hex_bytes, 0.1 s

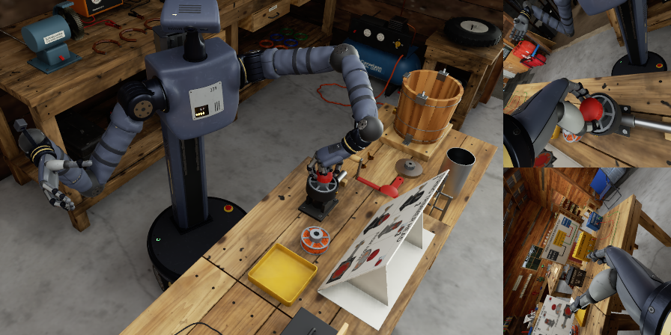R -420 802 811, 97 -3 -25, -23 25 -94, 96, tips 15 -12 123, 21 106 124, 4 106 125, -13 107 122, -28 104 102. L 259 967 1037, 2 100 1, 100 -2 -3, 45, tips 16 -17 125, 24 -77 126, 6 -76 125, -10 -43 56, -22 -42 51. Base. Camera 1971, 2 67 74, 100 -3 0

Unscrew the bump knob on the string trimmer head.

8008008008008008000008008008008008008008008008008008008008008008008008008007FE805575B0A7EF8518108027D08017FF7D080A800800800800800800800800800
